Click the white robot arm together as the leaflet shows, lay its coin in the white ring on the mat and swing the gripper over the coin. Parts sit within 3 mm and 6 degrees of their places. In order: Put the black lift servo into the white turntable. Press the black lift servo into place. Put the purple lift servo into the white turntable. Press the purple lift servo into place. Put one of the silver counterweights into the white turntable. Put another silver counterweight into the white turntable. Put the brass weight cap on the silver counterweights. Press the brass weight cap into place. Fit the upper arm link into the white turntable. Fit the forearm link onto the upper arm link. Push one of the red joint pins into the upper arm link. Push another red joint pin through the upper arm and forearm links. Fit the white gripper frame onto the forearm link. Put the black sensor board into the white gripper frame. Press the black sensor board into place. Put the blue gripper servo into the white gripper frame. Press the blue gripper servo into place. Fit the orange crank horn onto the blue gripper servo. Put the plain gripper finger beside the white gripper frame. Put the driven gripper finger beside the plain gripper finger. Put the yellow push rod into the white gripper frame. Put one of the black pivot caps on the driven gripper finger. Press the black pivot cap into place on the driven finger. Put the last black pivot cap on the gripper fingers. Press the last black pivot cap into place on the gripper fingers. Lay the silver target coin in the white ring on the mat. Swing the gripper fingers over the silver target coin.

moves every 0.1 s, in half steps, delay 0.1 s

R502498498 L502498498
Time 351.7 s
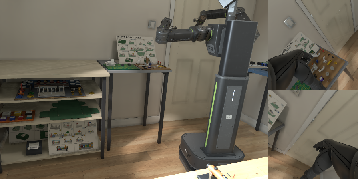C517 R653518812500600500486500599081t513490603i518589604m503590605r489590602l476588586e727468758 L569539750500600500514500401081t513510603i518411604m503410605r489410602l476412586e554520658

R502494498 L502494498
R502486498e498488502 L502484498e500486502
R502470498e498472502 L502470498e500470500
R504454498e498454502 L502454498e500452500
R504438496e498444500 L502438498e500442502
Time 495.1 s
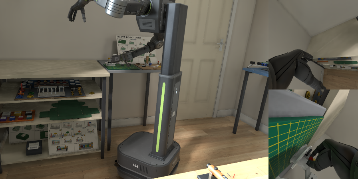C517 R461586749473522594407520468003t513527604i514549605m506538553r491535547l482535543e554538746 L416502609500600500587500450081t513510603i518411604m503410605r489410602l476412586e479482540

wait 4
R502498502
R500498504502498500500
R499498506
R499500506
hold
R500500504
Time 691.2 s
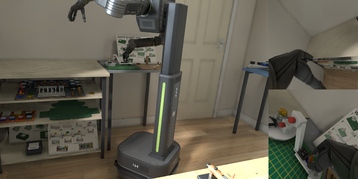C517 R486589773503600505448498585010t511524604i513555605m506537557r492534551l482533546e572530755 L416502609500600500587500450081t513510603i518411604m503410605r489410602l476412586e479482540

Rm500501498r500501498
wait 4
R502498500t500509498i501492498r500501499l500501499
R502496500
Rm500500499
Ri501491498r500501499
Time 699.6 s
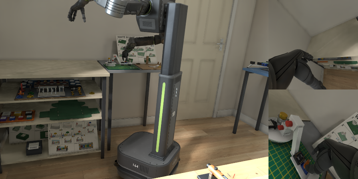C517 R484586775503600505442498581021t512515605i513561606m505536562r491534555l482533550e572527757 L416502608500600500587500450081t513510603i518411604m503410605r489410602l476412586e479482540

R503500506
R504496504t498502499
R506492499502502500500
R509490495500506500500
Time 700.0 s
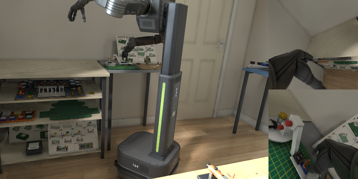C517 R484586776503600505439498579020t512516605i513561606m505536562r491534555l482533550e572526758 L416502609500600500587500450081t513510603i518411604m503410605r489410602l476412586e479482540

R509490491500510500500
R509492487500512500500t501500501
R509494485500514500500t502499501
R509494485500514500500
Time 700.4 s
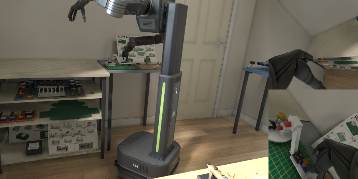C517 R485585775503600505442498582018t511518604i513561606m505536562r491534555l482533550e573526758 L416501609500600500587500450081t513510603i518411604m503410605r489410602l476412586e479482540

hold
hold
hold
hold
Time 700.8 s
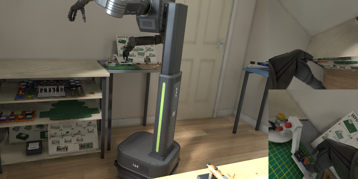C517 R486584773503600505447498585019t513517605i513561606m505536562r491534555l482533550e573527757 L416502609500600500587500450081t513510603i518411604m503410605r489410602l476412586e479482540

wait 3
R502502498500502500500
R500506496
R500514496
R500522496500502500500
R502526498
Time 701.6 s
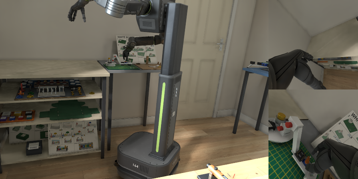C517 R486585773503600505448498585019t513517605i513561606m505536562r491534555l482533550e572528756 L416502609500600500587500450081t513510603i518411604m503410605r489410602l476412586e479482540

R502524500
R502516500500500500500
hold
hold
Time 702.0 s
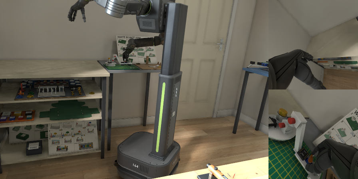C517 R486589772504600504449498586019t513517605i513561606m505536562r491534555l482533550e571529755 L416502609500600500587500450081t513510603i518411604m503410605r489410602l476412586e479482540

hold
R502500500
hold
Rt500504500i499497500
Rt500506500i500494500
Rt500506500i500494500
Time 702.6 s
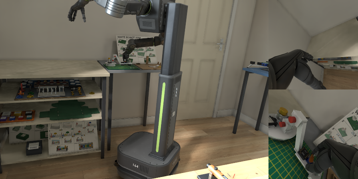C517 R486589772504600504449498586017t513519605i513560606m505536562r491534555l482533550e571529755 L416502609500600500587500450081t513510603i518411604m503410605r489410602l476412586e479482540

Rt500506500i500494500
Rt500505500i500498500
Rt501507498i501492498
Rt502518493i503480492m500500498r500500498l500500498
Rt503529487i505470486m500500497
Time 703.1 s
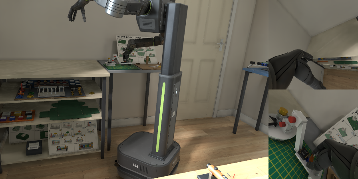C517 R486589772504600504449498586011t513523605i513557606m505536562r491534555l482533550e571529755 L416502609500600500587500450081t513510603i518411604m503410605r489410602l476412586e479482540

Rt504530486i506469485r500500497
Rt504530486m500500497l501500498
Rt504529486i504481490m500500497r500500498
Ri504482490r500500498l501500498
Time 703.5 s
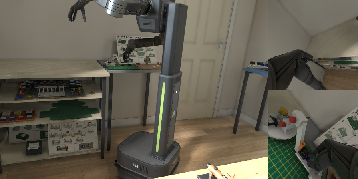C517 R486589772504600504449498586000t513527604i514544602m505536559r492534553l482533548e571530755 L416501609500600500587500450081t513510603i518411604m503410605r489410602l476412586e479482540

Rt503521490m500500497r500500498l500500498
Rt503522489r500500498
hold
Ri504482489m500500498r500500498l500501498
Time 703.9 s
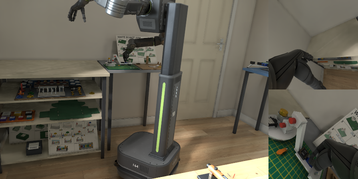C517 R486588772504600504449498586000t513533602i514543602m505537556r492534551l482533546e571529755 L416502608500600500587500450081t513510603i518411604m503410605r489410602l476412586e479482540

hold
hold
Rm500501499r500501499l500501499
hold
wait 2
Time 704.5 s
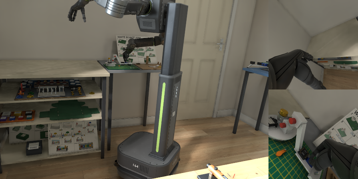C517 R486588772504600504449498586000t512533602i514543602m505538553r492534548l482535543e571529755 L416502608500600500587500450081t513510603i518411604m503410605r489410602l476412586e479482540

R502502504r500501499
R502500504
R500498504
R502498504t504519491i503486492r499501499
Rt505521490i504483491
Rt502494503i499507504m500499509r500498508l500498507
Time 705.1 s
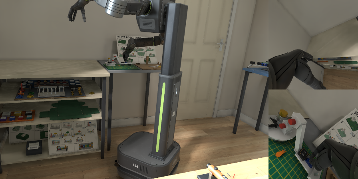C517 R486588772504600504449498586000t511535601i515540601m505538553r492535547l482535543e571529755 L416502609500600500587500450081t513510603i518411604m503410605r489410602l476412586e479482540

Ri499506504
Ri499504503
Ri500499501
R502500500i500496500m500500501
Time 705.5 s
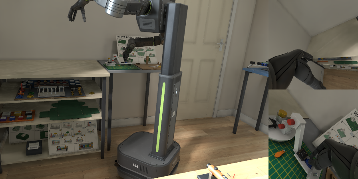C517 R486587772504600504449498586000t512533603i514546605m505536561r492533555l482533550e571529755 L416502609500600500587500450081t513510603i518411604m503410605r489410602l476412586e479482540

Rt501504499i501493497l501500500
Rt503516494i504483491m500500498r500501498l501500498
Rt505527487i506474483m500500497r500500497
Rt505528486i506475484l501500498
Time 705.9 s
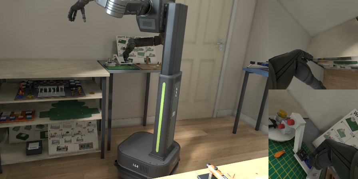C517 R486587772504600504449498586000t512533603i514541604m505537562r492534555l482533550e571529755 L416502609500600500587500450081t513510603i518411604m503410605r489410602l476412586e479482540

R502496500t505525486i505477485
R502482502t505516492i503487492r500500501
R502464500502496500500t505496502i499509504m500500502l500500501
R500444498504486498500t503486506i497520508r500500502
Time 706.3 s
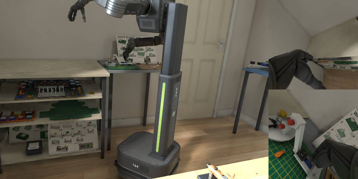C517 R486587772504600504449498586000t509544598i517528597m505537559r492533553l483533548e571529755 L416502609500600500587500450081t513510603i518411604m503410605r489410602l476412586e479482540

R499432492509470495500i498519507m500500503r500500502
R490434481513454493500t503488505i499516506l500500501
R485444472517440492500l500500501
R478458462519432492500t503496501l500500501
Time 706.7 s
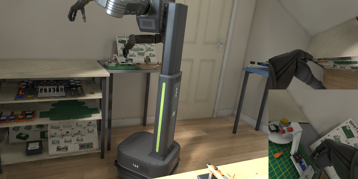C517 R485578772505599509438496579000t509534603i515545604m505536562r492533555l482533549e573525759 L416502609500600500587500450081t513510603i518411604m503410605r489410602l476412586e479482540

R474470457521428494500
R474484453522428496500t501500500i499500500
R474492455522428498500
R474500455522428500500i499499500
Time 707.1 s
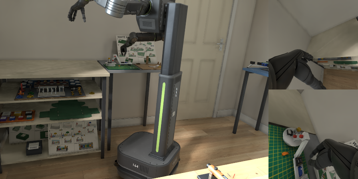C517 R481572766503598521414492550000t511530604i515549606m505536562r492533555l482533550e574521762 L416502609500600500587500450081t513510603i518411604m503410605r489410602l476412586e479482540

R476506456522428502500t501501500i499499500
R478514458522426504500e501480514
R480524462522426506500e501480514
R483534466521426508500
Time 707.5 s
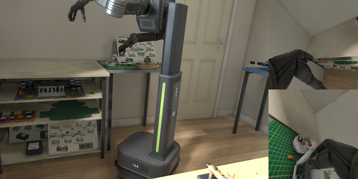C517 R477572759493594533402488513000t512531604i514548606m505536562r492533555l482533550e574519764 L416502609500600500587500450081t513510603i518411604m503410605r489410602l476412586e479482540

R489542473519428510500
R494552479517428512500
R497558486517430514500
R499564492513438513500
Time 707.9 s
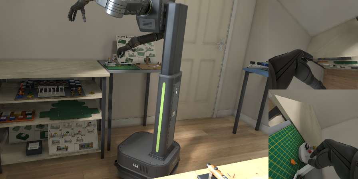C517 R473578755475589537405485473000t512531604i513548606m505536562r492533555l482533550e574516765 L416502609500600500587500450081t513510603i518411604m503410605r489410602l476412586e479482540

R502564496511450511500
R502554498505468507500
R504540500
hold
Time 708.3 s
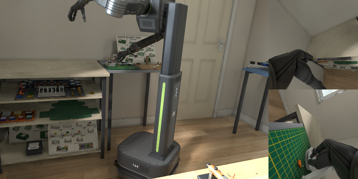C517 R472588754459585534418482445000t512531604i513548606m505536562r492533555l482533550e572516766 L416502609500600500587500450081t513510603i518411604m503410605r489410602l476412586e479482540

R504510500
hold
hold
hold
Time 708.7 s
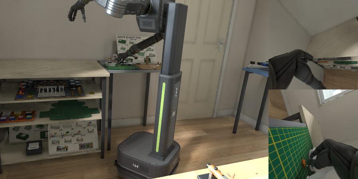C517 R473591754458585533420482443000t512531604i513548606m505536562r492533555l482533550e571517765 L416502609500600500587500450081t513510603i518411604m503410605r489410602l476412586e479482540

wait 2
R500504500
R500508500500498502500
R500514500
R500514500
R500516500
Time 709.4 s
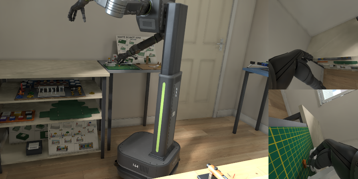C517 R472592754457585532420482442000t512531604i513548606m505536562r492533555l482533550e571518765 L416502609500600500587500450081t513510603i518411604m503410605r489410602l476412586e479482540

R502514498
R509512493
R515506485
R522504478
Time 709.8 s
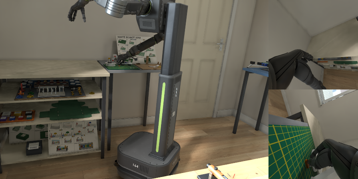C517 R472594754457584532420482442000t511532604i513548606m505536562r492533555l482533550e570520764 L416502609500600500587500450081t513510603i518411604m503410605r489410602l476412586e479482540

R524502476t504498501
R527502474
R526502476t505497501
R527502474t505497501
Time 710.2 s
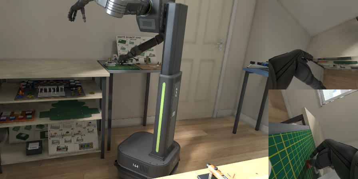C517 R475594750457584532420482442000t510533604i513548606m505536562r492533555l482533550e574521762 L416502609500600500587500450081t513510603i518411604m503410605r489410602l476412586e479482540

R526502476t506497502
R527502474
R527504474t506497501
R527504474t507496501
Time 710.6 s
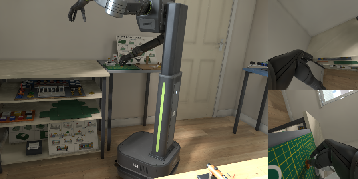C517 R479594746457584532420481442000t510532604i513548606m505536562r492533555l482533550e577522760 L416502609500600500587500450081t513510603i518411604m503410605r489410602l476412586e479482540

R526504476
R520500484t507495501
R513496489t508495501
R509486495
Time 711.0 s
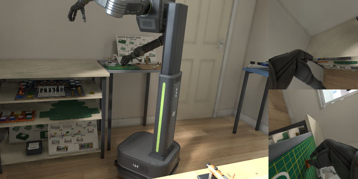C517 R482594743457584532421482442000t511532604i513548606m505536562r492533555l482533550e581523758 L416502609500600500587500450081t513510603i518411604m503410605r489410602l476412586e479482540

R506478499
R504478498
Rt498501500
Rt495503500
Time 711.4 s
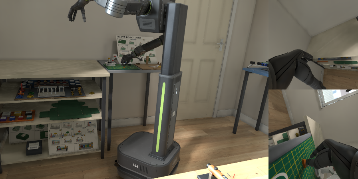C517 R483591742457585532420482442002t518528605i513548606m505536562r492533555l482533550e582521759 L416502609500600500587500450081t513510603i518411604m503410605r489410602l476412586e479482540

hold
Rt496502500
hold
hold
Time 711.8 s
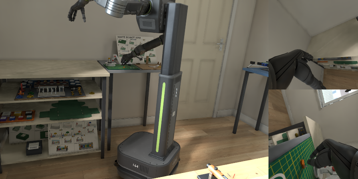C517 R483591742457585532420482442000t513531605i513548606m505536562r492533555l482533550e582521760 L416502609500600500587500450081t513510603i518411604m503410605r489410602l476412586e479482540

Rt500496500i500506501
Rt500483502i499519502
Rt500469501i499532500
Rt500464498i499534497
Rt500473496i500524496
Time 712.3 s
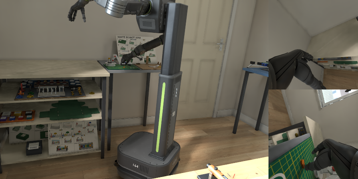C517 R483591742457585532420482442032t512510607i512572607m505537563r492533555l482533550e582521760 L416502609500600500587500450081t513510603i518411604m503410605r489410602l476412586e479482540

hold
hold
hold
R502496502498514498500t500506501i500498501
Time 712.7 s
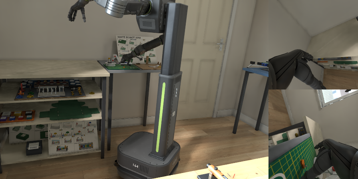C517 R483591742457585532420482442060t512490603i512589604m505537563r492533555l482533550e582521760 L416502609500600500587500450081t513510603i518411604m503410605r489410602l476412586e479482540

R502492502494532495500t500510499i500492501
R502492502491550493500t500514494i500489497
R502492502487562491500t500513488i500489493
R504494504487570491500t500511488i500489487e508554438
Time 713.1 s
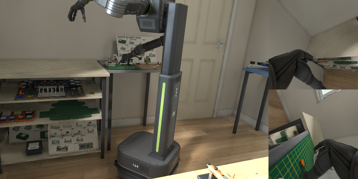C517 R483590743465587536412482457043t512502601i513578603m505537563r492533555l482533550e584523757 L416502609500600500587500450081t513510603i518411604m503410605r489410602l476412586e479482540

R503496506485574491500t501511492i501490490
R503498506485576493500t501505497i501490494
R503498506482576494500t500502499i500497498
R503500506482576494500t500503499i500497499
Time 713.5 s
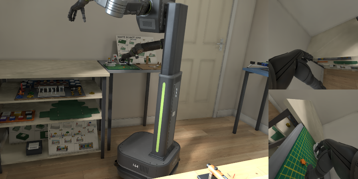C517 R484590744484591538401485495025t513513591i513566592m505537563r492533555l482533550e584532747 L416502609500600500587500450081t513510603i518411604m503410605r489410602l476412586e479482540

R503500506482576496500i500497499
R503502506482576498500t501511498i502490497m500500498r500501499l500500499
R502502504482578500500t500501500i500498500m500500499r500500501l500500501
R502504504482576502500t501508498i501491497m500500498r500500499l500500499
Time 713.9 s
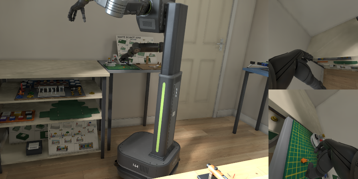C517 R485590745500595531407488536016t513519590i514559590m505537562r492534555l482533549e581540735 L416502609500600500587500450081t513510603i518411604m503410605r489410602l476412586e479482540

R502504504482576504500t500496501i499504502m500500501r500500501l500500501
R501506506483576506500e451538407
R502506504483576508500i499506502
R502508504483576508500
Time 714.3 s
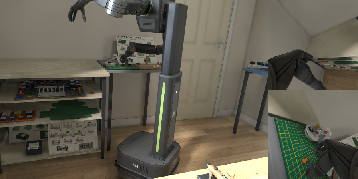C517 R485591745508598519430492570019t514517590i514561592m505537562r492534556l482533550e575547722 L416502609500600500587500450081t513510603i518411604m503410605r489410602l476412586e479482540

R504508502485574511500
R504510502489562509500
R502512502493546507500
R502510502495528506500
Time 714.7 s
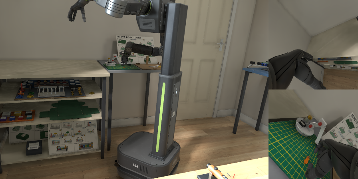C517 R485592745508599508461496592021t513516591i514563592m505537562r492534556l482533550e567550710 L416502608500600500587500450081t513510603i518411604m503410605r489410602l476412586e479482540

hold
hold
hold
hold
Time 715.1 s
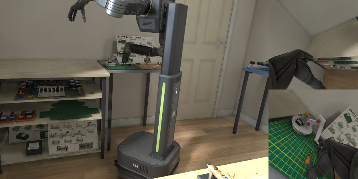C517 R485593745507600506469496595021t513516591i514563592m505537562r492534556l482533550e565551707 L416502609500600500587500450081t513510603i518411604m503410605r489410602l476412586e479482540

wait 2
R502512500500498500500
R504524500
R504532500
R506532501500498498500
R504522500
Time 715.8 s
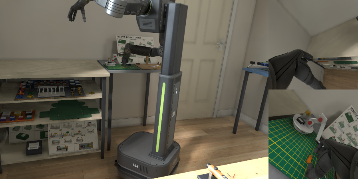C517 R485596745507600506468496595021t513516591i514563592m505537562r492534556l482533550e565551707 L416502609500600500587500450081t513510603i518411604m503410605r489410602l476412586e479482540

R504512500500498500500
R502504500
hold
hold
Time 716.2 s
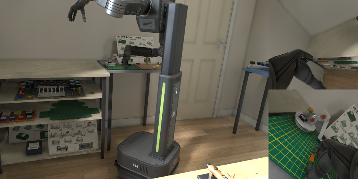C517 R485599745507600506468496595021t513516590i514563592m505537562r492534556l482533550e565551707 L416502609500600500587500450081t513510603i518411604m503410605r489410602l476412586e479482540

Rt500503500i500497500
Rt501505500i501495500
hold
Ri501495500
Ri500495500
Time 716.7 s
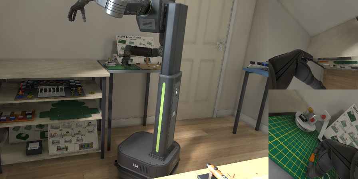C517 R485599745507600506467497594015t514520590i514559591m505537562r492534556l482533550e565551707 L416502609500600500587500450081t513510603i518411604m503410605r489410602l476412586e479482540

Rt500501500i500495500
Rt500499500i500499500
Rt500501499i500498499m500500499r500500499l500500499
Rt500503499i500497498m500500497r500500497l501500498
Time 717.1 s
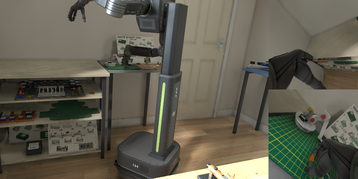C517 R485599745507600506467496594013t514521590i514555592m505537562r492534556l482533550e565551707 L416502609500600500587500450081t513510603i518411604m503410605r489410602l476412586e479482540

hold
Rt501504499i501496499m500500497l501500498
Ri501495499m500500497r500500498l500500498
Rt500503499r500500498l500500498
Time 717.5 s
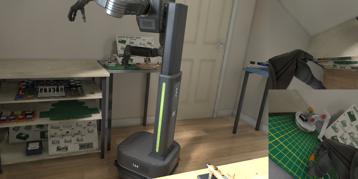C517 R485599745507600506467497594011t514522590i515555591m505537559r492534553l483533548e565551707 L416502609500600500587500450081t513510603i518411604m503410605r489410602l476412586e479482540

Rm500500497r500500498l500500498
hold
R502498500m500500498r500500498l500501498
R502486500
R502470504
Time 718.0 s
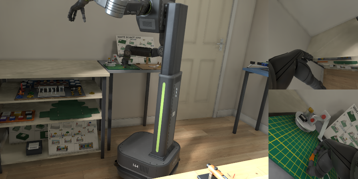C517 R485599745507600506467496594011t514523590i515555591m505537555r492534551l482533546e565551707 L416502609500600500587500450081t513510603i518411604m503410605r489410602l476412586e479482540

R503446514m500501499r499501499l500501499
R503430530e489502485
R506430563e484502496
R507442593e480500518
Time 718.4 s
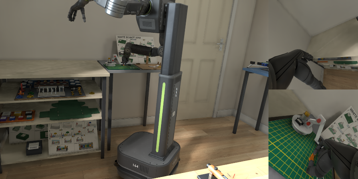C517 R485592747507600506467496594011t514523590i515555592m505537554r491534549l482534544e565551707 L416502609500600500587500450081t513510603i518411604m503410605r489410602l476412586e479482540

R507464611
R507484613
R508500601
R508508583
